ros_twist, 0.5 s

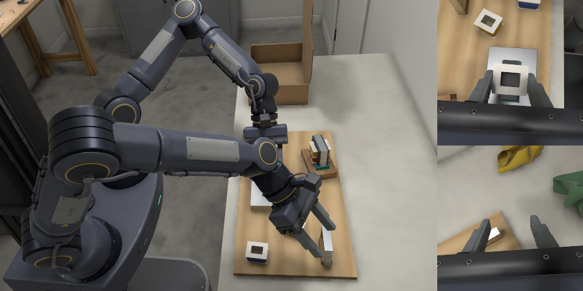R 607 -137 164, 60 -25 -76, -38 -92 0, 60. L 486 109 89, 9 -56 -82, -100 -5 -8, 49. Camera 534 -593 850, -18 71 -68, 98 14 -11

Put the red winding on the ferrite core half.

right_twist: {linear: {x: 0.000, y: 0.000, z: 0.000}, angular: {x: 0.00, y: 0.00, z: 0.00}}
right_gripper: {position: 0.060}
left_twist: {linear: {x: 0.002, y: -0.003, z: -0.006}, angular: {x: 0.18, y: 0.14, z: 0.00}}
left_gripper: {position: 0.036}
